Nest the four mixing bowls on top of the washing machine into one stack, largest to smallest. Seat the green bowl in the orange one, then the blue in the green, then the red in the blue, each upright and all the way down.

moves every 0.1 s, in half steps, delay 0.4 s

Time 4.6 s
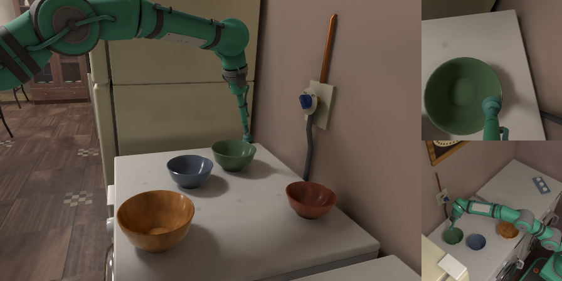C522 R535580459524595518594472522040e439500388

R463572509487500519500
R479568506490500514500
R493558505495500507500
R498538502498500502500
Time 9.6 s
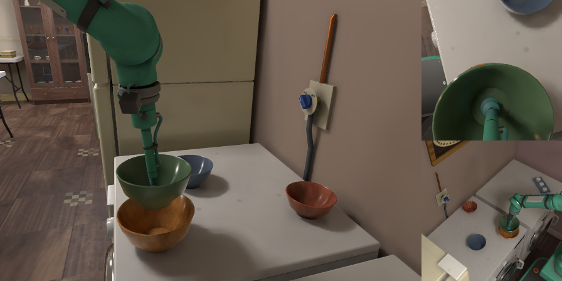C522 R479581376507600506597492524000e394457345

R501546496504500497500
R501564496505500495500
R500572498503500495500
R500566500
R500548502
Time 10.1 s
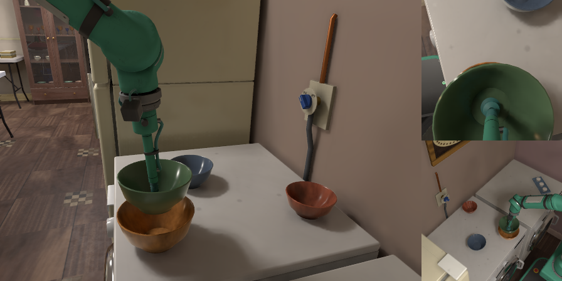C522 R479585375507600506597492524000e396458346

R500528502
R500516500
R500510500
R500506502
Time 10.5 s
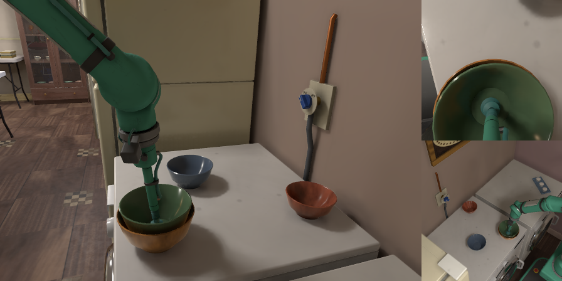C522 R479600375509599508597490524000e402461347

hold
hold
R498504502500500500530
hold
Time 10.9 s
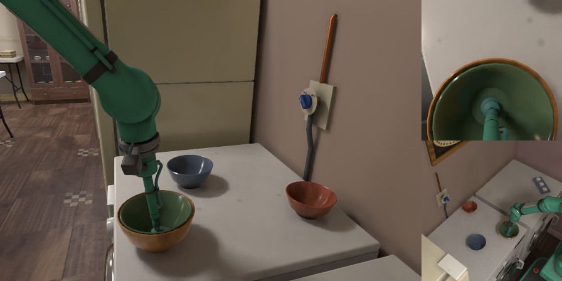C522 R479603375510599508596489524000e405462348

R498500500
R498498500
R498494500
R498488500
R500476500
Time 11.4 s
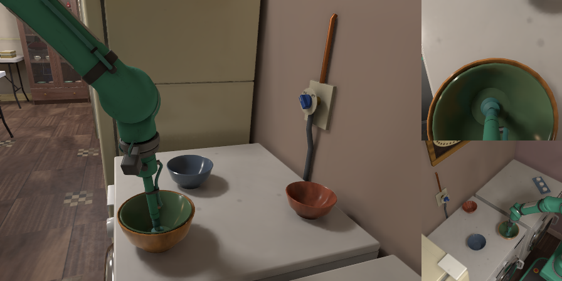C522 R479603375510599508596489524000e405462348

R500462502
R501440506498500502500
R501424514
R506426531498500502500
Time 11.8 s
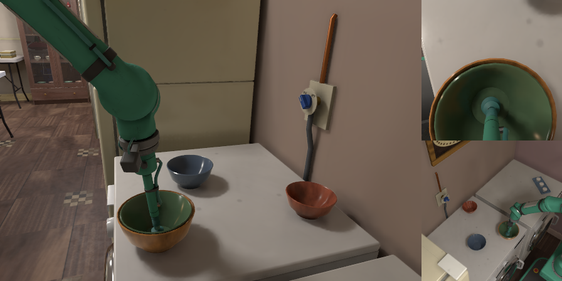C522 R479602375509599508596489524040e404461348

R511438547497500505500
R517458568497500505500
R518476584497500505500
R520490594497500505500
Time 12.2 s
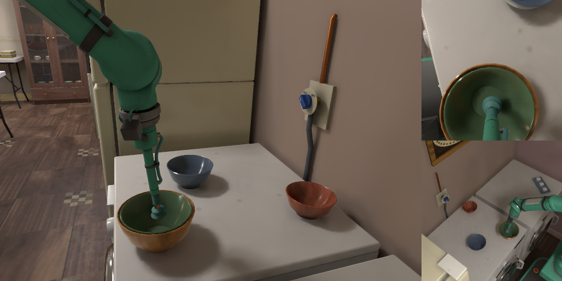C522 R480588377509599507597490524040e398459346

R523500597497500505500
R523504601499500504500
R523504599499500504500
R521504598499500504500
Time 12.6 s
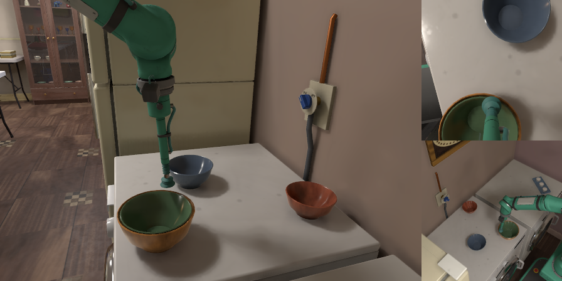C522 R483580393506600504597494524040e400459351

R520504596
R518504586500500502500
R515502570
R511500549
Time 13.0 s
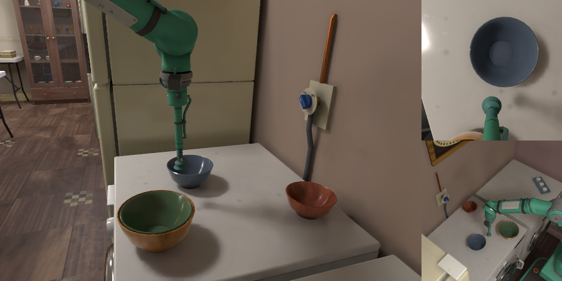C522 R488581415502600501597498524040e411466363

R505498528
R502498512
R501498504500500500500
hold
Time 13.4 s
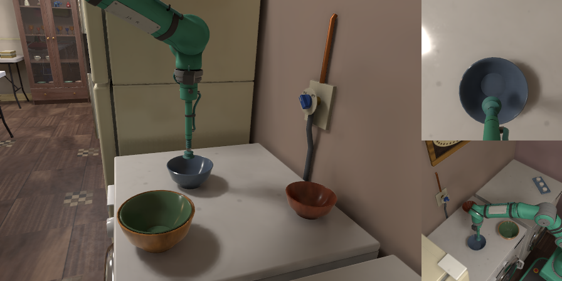C522 R491582432500600500597500524040e419474375

hold
R498498498
hold
R498498498
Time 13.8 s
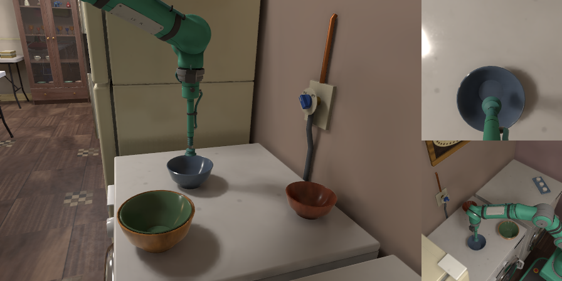C522 R492582435500600500597500524040e421476377

R495498497
hold
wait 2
R500508500
R498522500
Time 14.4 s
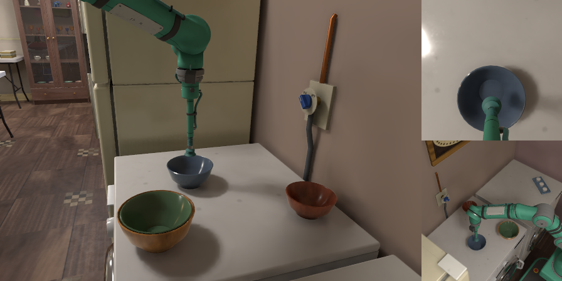C522 R492582435500600500597500524040e420476377

R498546500
R498564500
R498572500
R498566500
R498548500
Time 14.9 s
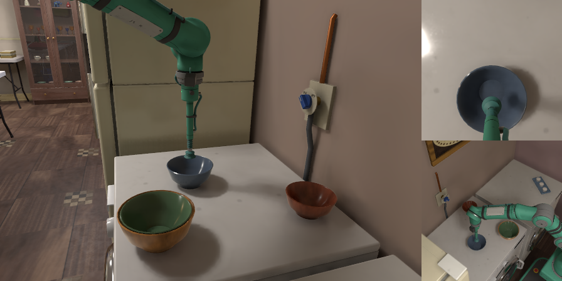C522 R492585435500600500597500524040e421476378

R498532498502500498460
R500520500
R500516500500500500500
R500512498
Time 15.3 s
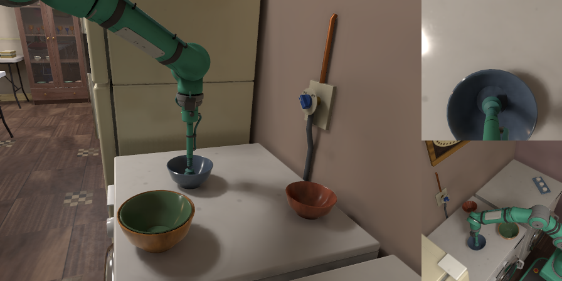C522 R492600435500600500597501524040e424481380

R498506498
hold
hold
hold
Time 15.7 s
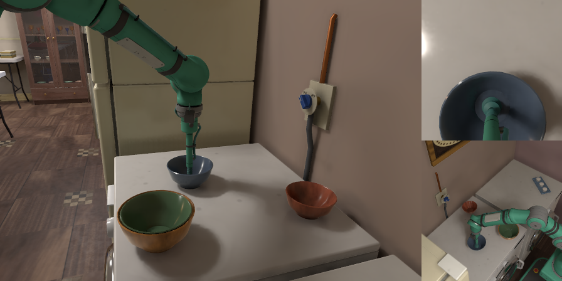C522 R492606435500600500597500524000e426483382

R500494500
R500480500
R500454498
R499432492
R493420473
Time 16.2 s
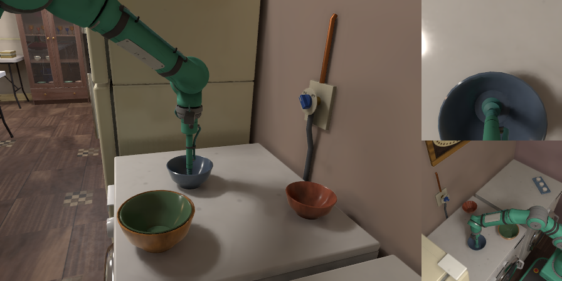C522 R491606435500600500597500524000e426483382

R489418453
R485430432
R480448418
R477464409
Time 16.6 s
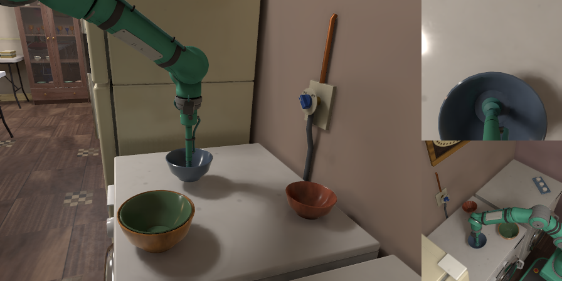C522 R491598434500600500597500524000e423479379

R476476405
R477488403
R477494401
R477498401
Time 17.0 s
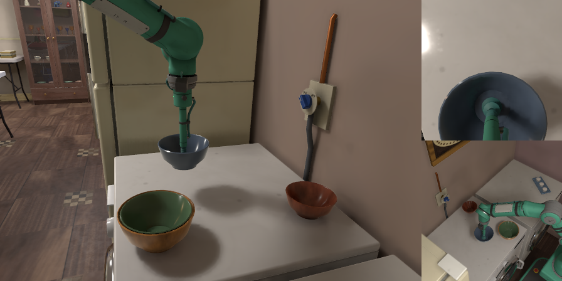C522 R488583419501600501597499524000e415469368

R478498404
R480498416
R483498430
R489498451
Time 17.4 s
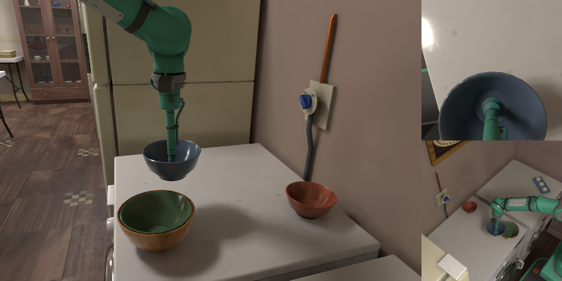C522 R483580398500600501597499524000e406462356

R493498473
R498498488
hold
hold
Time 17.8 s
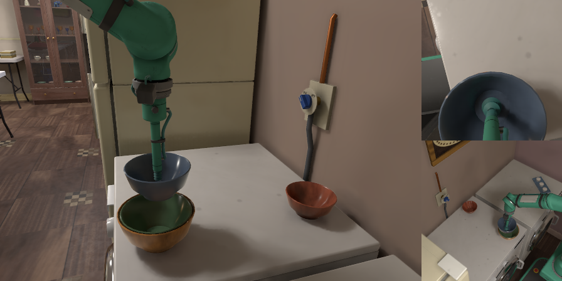C522 R479580378500600501597500524000e399459348

hold
hold
hold
R503498504
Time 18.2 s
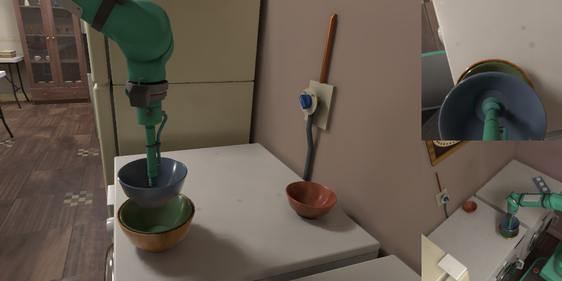C522 R478580374500600500597500524000e398458347

hold
hold
R500498502
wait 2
R502508502
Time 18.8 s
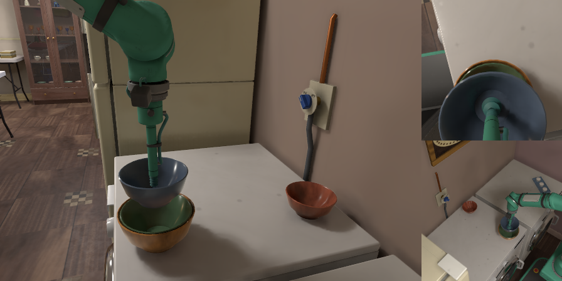C522 R478580375500600500597500524000e398459347

R502524500
R502546500
R502562500498500500500
R500568500
R500564502
R500546502
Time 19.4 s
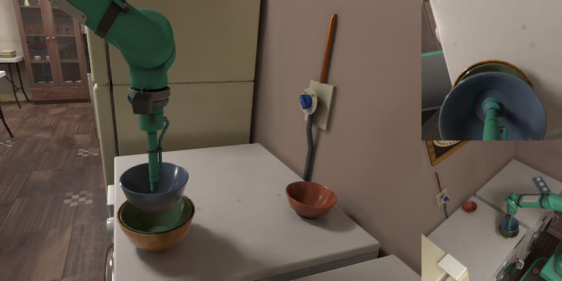C522 R478584375500600500597500524000e399459347

R500528500
R500516500
R498514500
hold
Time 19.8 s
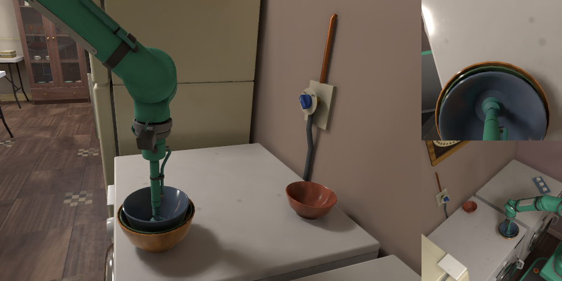C522 R479599375499600499597501524000e407463350

R498514500
hold
hold
R498504500500502500500
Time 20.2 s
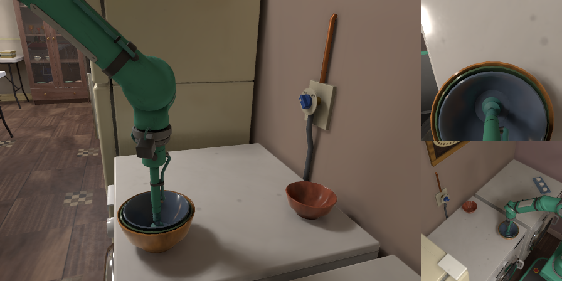C522 R479601375500600499597500524000e408464351

R498496500500508500500
R498494502500522502500
R500494502500532500500
R502498502500534500500
R502504502500530500500
R502508502500520500500
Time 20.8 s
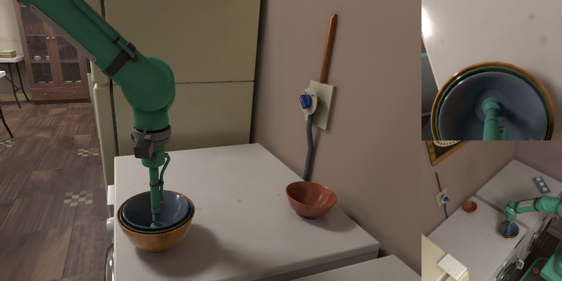C522 R478601375500600499598500519000e408464351

R500510502500510500500
hold
hold
R498504500500500500530
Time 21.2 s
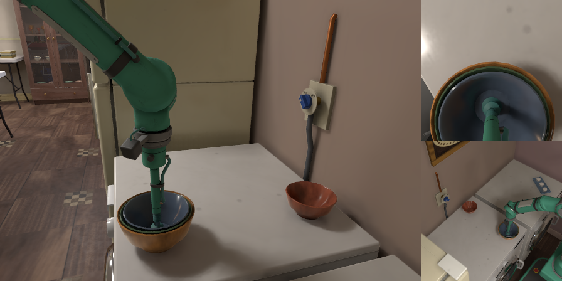C522 R479601375500600499600500496000e408464351

hold
R498502500
R498500500498500502500
R498494500
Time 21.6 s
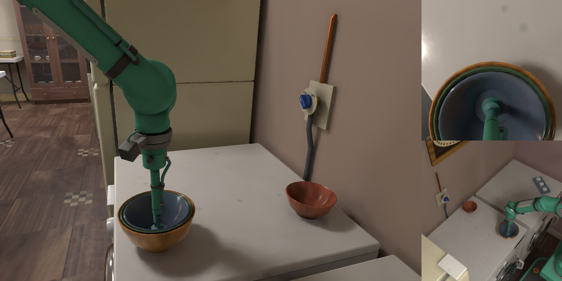C522 R479602375500600500600500493000e409464351

R498488500
R500474500
R500458502
R509436502502500498500
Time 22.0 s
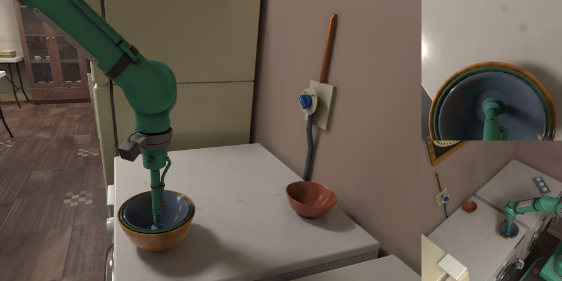C522 R479602375499600499600501493040e409464351

R518424507501500496500
R537430511501500496500
R554446516501498496500
R577468522501500494500
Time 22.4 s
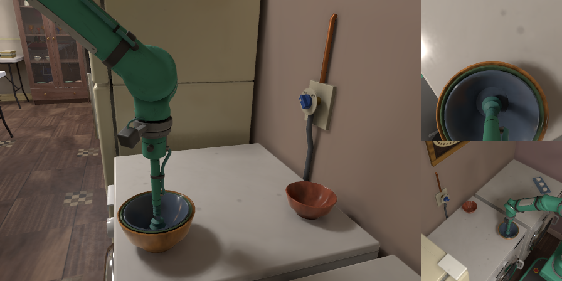C522 R479595375500600499600500493040e406463350

R593486527503500493500
R599500530502500491500
R601502530502500489500
R600504532504500489500
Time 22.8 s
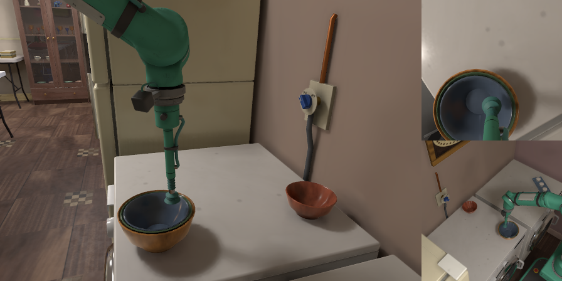C522 R489581378504600501600496493040e404461349

R599504530504500489500
R599504530504500489500
R599504530504500489500
R601504528504500489500
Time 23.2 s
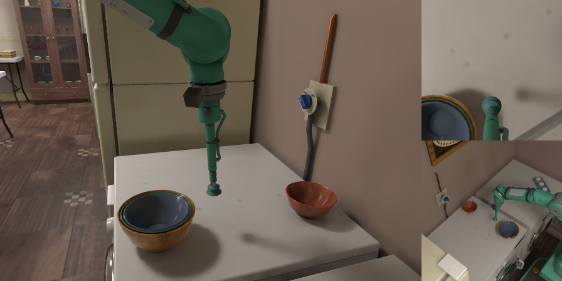C522 R511581385509600502599491493040e418467354

R599504528504500489500
R595504529502500491500
R588502526502500491500
R578502524502500491500
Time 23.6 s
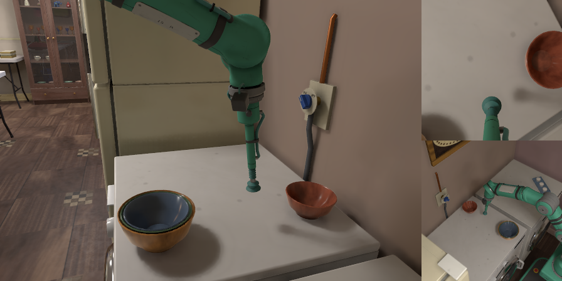C522 R533582392515599505599485493040e432477358

R565500520
R546500516501500496500
R528500509
R513496504
